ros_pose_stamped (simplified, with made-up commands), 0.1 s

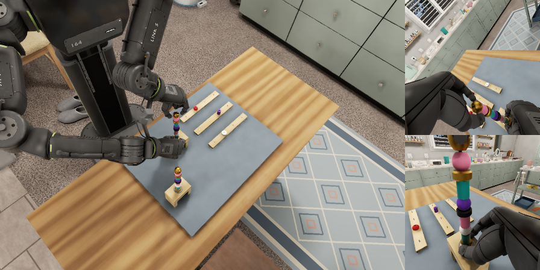R 507 52 86, -42 50 -76, 75 66 2, 8, tips 17 23 104, 14 50 105, 5 38 52, -8 36 47, -18 35 43. L 500 54 231, 0 0 -100, -28 -96 0, 14, tips 13 -21 104, 13 -58 105, 5 -36 62, -8 -34 55, -18 -33 50. Base. Camera 873 -192 892, -36 35 -87, 61 79 7
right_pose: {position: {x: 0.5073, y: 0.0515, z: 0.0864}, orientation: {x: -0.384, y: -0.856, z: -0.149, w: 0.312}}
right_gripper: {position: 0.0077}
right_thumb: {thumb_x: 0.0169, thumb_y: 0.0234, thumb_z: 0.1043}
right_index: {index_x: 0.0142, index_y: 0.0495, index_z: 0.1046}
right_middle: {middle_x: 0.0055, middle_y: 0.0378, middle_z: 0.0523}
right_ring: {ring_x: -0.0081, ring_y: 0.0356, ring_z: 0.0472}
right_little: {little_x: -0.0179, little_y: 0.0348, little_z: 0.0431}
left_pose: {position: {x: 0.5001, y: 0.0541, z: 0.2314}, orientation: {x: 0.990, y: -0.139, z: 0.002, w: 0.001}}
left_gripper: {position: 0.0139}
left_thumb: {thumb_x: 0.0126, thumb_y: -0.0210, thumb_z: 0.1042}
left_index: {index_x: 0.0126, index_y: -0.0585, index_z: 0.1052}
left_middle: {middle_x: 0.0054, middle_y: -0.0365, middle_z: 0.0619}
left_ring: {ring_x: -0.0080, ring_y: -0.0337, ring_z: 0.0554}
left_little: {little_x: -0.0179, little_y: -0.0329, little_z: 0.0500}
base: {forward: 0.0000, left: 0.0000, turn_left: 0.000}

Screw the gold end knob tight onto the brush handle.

right_pose: {position: {x: 0.5058, y: 0.0514, z: 0.0786}, orientation: {x: -0.385, y: -0.856, z: -0.144, w: 0.312}}
right_gripper: {position: 0.0000}
right_thumb: {thumb_x: 0.0139, thumb_y: 0.0378, thumb_z: 0.1000}
right_index: {index_x: 0.0155, index_y: 0.0373, index_z: 0.0999}
right_middle: {middle_x: 0.0055, middle_y: 0.0379, middle_z: 0.0523}
right_ring: {ring_x: -0.0082, ring_y: 0.0357, ring_z: 0.0470}
right_little: {little_x: -0.0170, little_y: 0.0340, little_z: 0.0436}
left_pose: {position: {x: 0.5007, y: 0.0539, z: 0.2305}, orientation: {x: 0.990, y: -0.142, z: -0.001, w: 0.000}}
left_gripper: {position: 0.0130}
left_thumb: {thumb_x: 0.0127, thumb_y: -0.0225, thumb_z: 0.1042}
left_index: {index_x: 0.0125, index_y: -0.0569, index_z: 0.1052}
left_middle: {middle_x: 0.0053, middle_y: -0.0367, middle_z: 0.0615}
left_ring: {ring_x: -0.0080, ring_y: -0.0337, ring_z: 0.0548}
left_little: {little_x: -0.0178, little_y: -0.0329, little_z: 0.0501}
base: {forward: 0.0000, left: -0.0001, turn_left: 0.000}
